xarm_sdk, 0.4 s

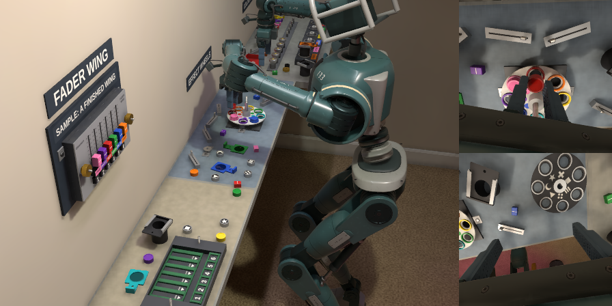R 369 -337 1018, 0 0 -100, -2 -100 0, 110. L 440 -94 930, 0 1 -100, -26 -97 -1, 24. Base. Camera 6 1742 1885, 20 -83 -53, -97 -23 0
right.set_servo_cartesian([369.0, -337.0, 1017.5, -179.8, 0.0, -1.2])
right.set_gripper_position(850)
left.set_servo_cartesian([439.6, -94.3, 929.6, -179.7, 0.1, -15.2])
left.set_gripper_position(188)
base.move(0.0, 0.0, 0.0)

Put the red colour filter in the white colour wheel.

right.set_servo_cartesian([369.0, -337.1, 1017.7, -179.8, 0.0, -1.2])
left.set_servo_cartesian([439.7, -93.5, 922.4, -179.7, 0.0, -15.2])
left.set_gripper_position(118)
base.move(-0.1, 0.0, 0.0)
